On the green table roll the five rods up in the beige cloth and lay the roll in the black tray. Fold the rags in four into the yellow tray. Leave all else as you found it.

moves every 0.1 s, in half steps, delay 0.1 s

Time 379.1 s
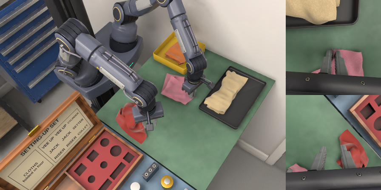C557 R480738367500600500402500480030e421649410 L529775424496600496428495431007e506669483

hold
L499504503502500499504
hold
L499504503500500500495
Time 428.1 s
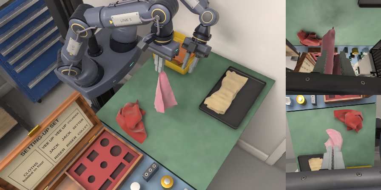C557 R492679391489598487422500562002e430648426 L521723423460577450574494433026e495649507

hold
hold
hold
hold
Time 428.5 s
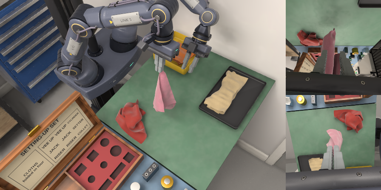C557 R492679391489598487422500562002e430648426 L521723423460577450574494433026e495649507

hold
hold
hold
hold
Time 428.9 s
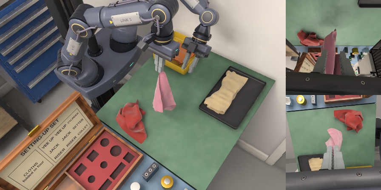C557 R492679391489598487422500562002e430648426 L521723423460577450574494433026e495649507

hold
hold
hold
hold
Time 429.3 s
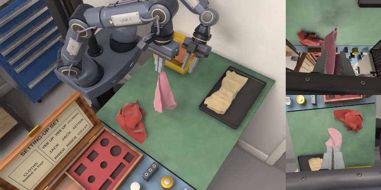C557 R492679391489598487422500562002e430648426 L521723423460577450574494433026e495649507

hold
hold
hold
hold
hold
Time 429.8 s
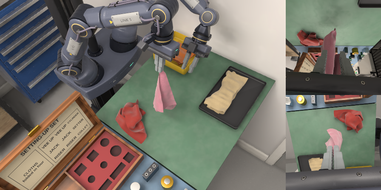C557 R492679391489598487422500562002e430648426 L521723423460577450574494433026e495649507

hold
hold
hold
hold
R498498501498498501500 L497500499498500501500
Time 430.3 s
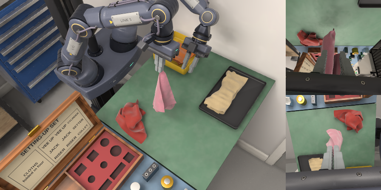C557 R492679391489598487422500562002e430648426 L521723423460577450574494433026e495649507

R497498502497498502500 L498502497
R497498502495500503500 L497504495496498505500
R496498500493500504500 L498504492494496506500
R497498499490500506500 L498506489492496507500
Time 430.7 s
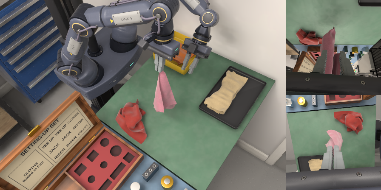C557 R492679391487598484422500562002e431648427 L520724422459575448575495434026e495649507

R496498500491500508500 L497504488492496507500
R496496500491500508500 L498504489492496507500
R496496500490500506500 L498504489492496507500
R496498500490500506500 L497506488492498507500
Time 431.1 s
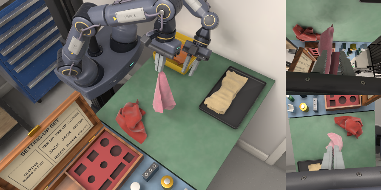C557 R492679391482596478422500562002e433649429 L520725420457570443577495436026e498651506

R496498500491500508500 L496506489492498507500
R497498499491500508500 L497506488494496509500
R497498499491500508500e518510522 L497506488494496509500
R496498500491500508500 L496504486492496507500
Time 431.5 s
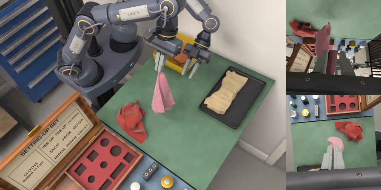C557 R492679390476593471422500562002e435650432 L520727417454564438579497438026e501653505

R497498502490500506500e518508526 L497506488492496507500
R496496500490500506500 L498506489492496507500
R496498500491498508500e516510523 L497506488492498507500
R495498499491500508500 L497504488492498507500
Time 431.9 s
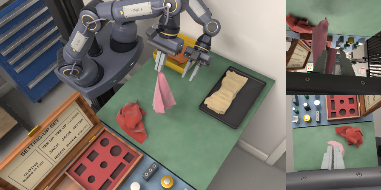C557 R492678390472589464422500562002e438651437 L520728414452558434580497440026e503655505

R496498500490500506500 L497506488492496507500
R496498500490500506500e514508515 L497506488492496507500
R496496500492500507500 L494504487491496508500
R496498500492500507500 L497504488492496507500
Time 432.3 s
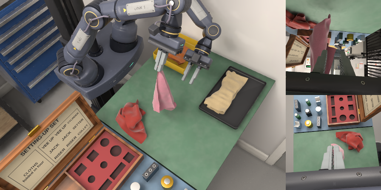C557 R491678390467585459422500562002e440653440 L520730411451552430582499442026e506658504

R497498499492500507500 L498506489494498506500
R496498500493500504500 L498504492496498505500
R496498500495500503500 L497502495498498504500
hold
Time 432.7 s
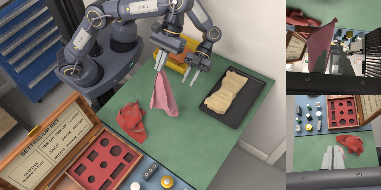C557 R491678390464582455422500562002e441654441 L520731410451548427583500444026e507660504

L497498499498500501500
L498498501
hold
hold
